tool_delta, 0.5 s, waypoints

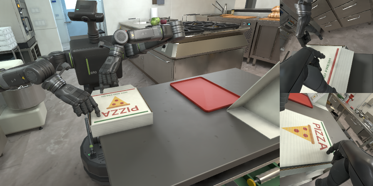R -221 366 561, 17 98 5, 93 -14 -33, 51, tips 15 2 125, 15 92 126, 6 44 74, -10 40 66, -21 39 59. L -162 335 743, 2 100 1, 49 -2 87, 71, tips 15 12 123, 16 -103 125, 6 -44 74, -10 -40 66, -21 -39 60. Base. Camera 1279, -3 46 89, 100 6 0

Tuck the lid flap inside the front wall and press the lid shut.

R499556488505491479500t500500500i500500499m500500499r500500500l500500500 L502499530523500499501t500499500i499497499m500500499l500500500 B500500500
